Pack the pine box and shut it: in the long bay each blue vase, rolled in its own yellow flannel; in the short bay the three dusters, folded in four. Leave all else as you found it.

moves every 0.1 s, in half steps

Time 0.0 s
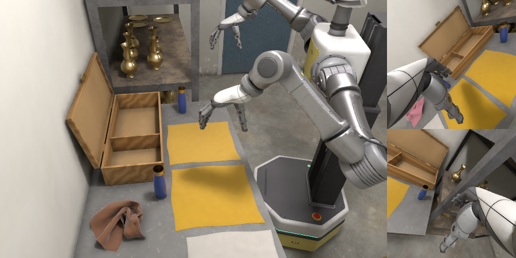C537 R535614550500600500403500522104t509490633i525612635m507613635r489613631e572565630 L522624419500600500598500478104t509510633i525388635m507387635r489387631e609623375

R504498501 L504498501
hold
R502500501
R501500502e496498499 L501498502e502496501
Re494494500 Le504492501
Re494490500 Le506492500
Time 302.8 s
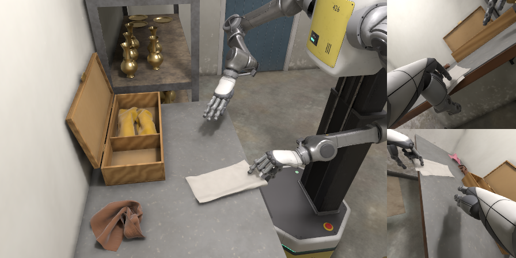C537 R531667498498600496446496416040t530605601i529655605m505666610r481656605e553613609 L558685425443582490581558514046t512492634i516407636m507453580r489457571e690645451

R502500499 L502500499
R503500497 L503500497
hold
hold
hold
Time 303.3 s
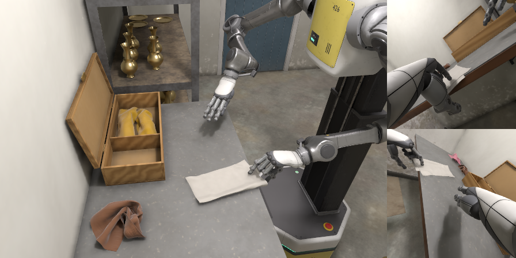C537 R531667498498600496446496416040t530605601i529655605m505666610r481656605e553613609 L559685425443582490581558514046t512492634i516407636m507453580r489457571e690645451

L500502500
L500504500
L502506501
L502506501
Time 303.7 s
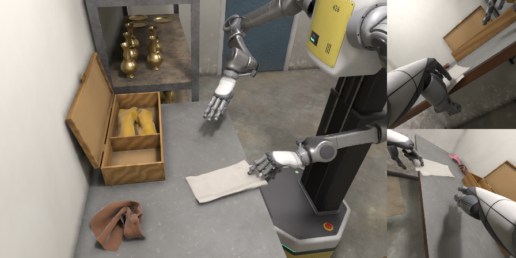C537 R531667498498600496446496416040t530605601i529655605m505666610r481656605e553613609 L558686425443582490581558514046t512492634i516407636m507453580r489457571e690645452

L502506499
L502506499
L503504497
L506502494i500502500
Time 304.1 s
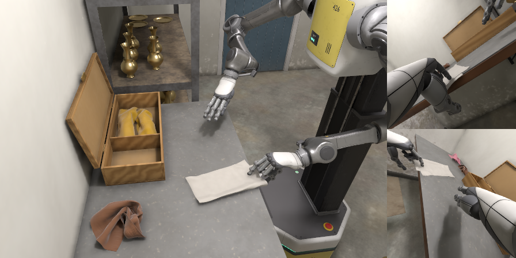C537 R531667498498600496446496416040t530605601i529655605m505666610r481656605e553613609 L559687425443581490580558514047t512492634i516404636m507453580r489457571e690645452

L509500490
L513502485i500504500
L515502484
R502498499 L513502485
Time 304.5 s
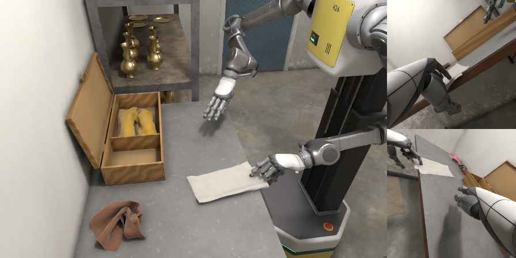C537 R531667498498600496446496416040t530605601i529655605m505666610r481656605e553613609 L560687423443582490580558514048t512492634i516404635m507453580r489457571e691645450

L509502490i500505500
Li500505500
Li500506500
hold
Li500506500
L501498498500500500500i500506500
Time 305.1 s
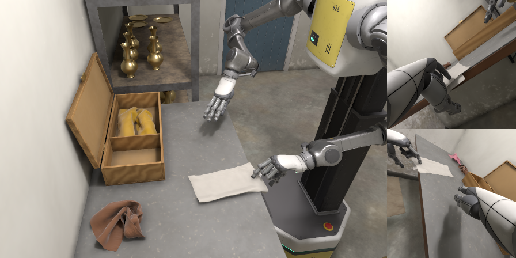C537 R531667498498600496446496416040t530605601i529655605m505666610r481656605e553613609 L561687421443581490580558514047t512492634i516405635m507453580r489457571e692644450

L499494498i500506500
L492492498501500498500i500505500
L482488497
L474488496
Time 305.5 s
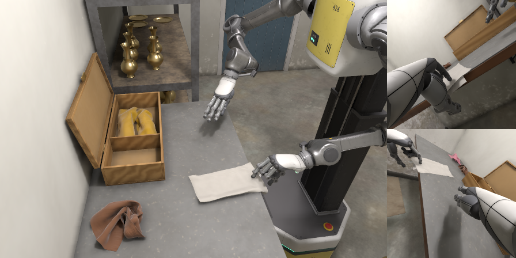C537 R531667498498600496446496416040t530605601i529655605m505666610r481656605e553613609 L559686421443582490581557514044t512492634i516411635m507453580r489457571e691645447

L470494497i500497501
L468498496i500496501
L466498496i500496500
L470500497
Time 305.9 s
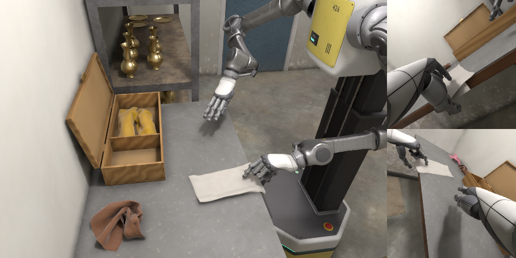C537 R531667498498600496446496416040t530605601i529655605m505666610r481656605e553613609 L552685420444582490581557514046t512492634i516407636m507453580r489457571e685649444

L478500497
L487498500
hold
hold
